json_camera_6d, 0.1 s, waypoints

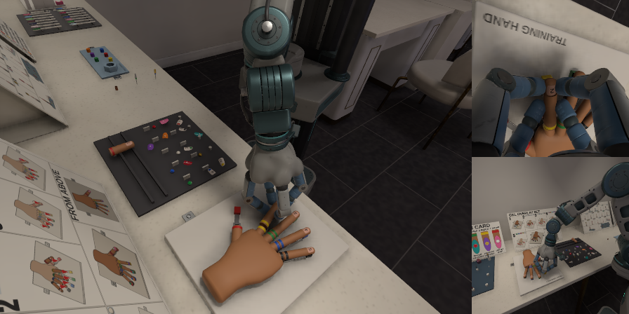R 84 104 570, 12 82 56, 19 54 -82, 22, tips 0 -20 155, 20 0 155, 0 21 156, -21 0 156. Base. Camera 510, 9 -71 -70
{"arm": {"position": [0.084, 0.104, 0.570], "rotation": [0.974, -0.206, 0.097, 0.195, 0.536, -0.821], "gripper": 0.022, "thumb": [0.000, -0.020, 0.155], "index": [0.020, 0.000, 0.155], "middle": [0.000, 0.021, 0.156], "ring": [-0.021, 0.000, 0.156]}, "base": [0.000, 0.000, 0.000]}

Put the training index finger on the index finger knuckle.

{"arm": {"position": [0.084, 0.107, 0.572], "rotation": [0.975, -0.196, 0.104, 0.196, 0.542, -0.817], "gripper": 0.007, "thumb": [0.000, -0.003, 0.146], "index": [-0.008, 0.000, 0.137], "middle": [-0.001, -0.011, 0.135], "ring": [0.010, 0.000, 0.135]}, "base": [0.000, 0.000, 0.000]}
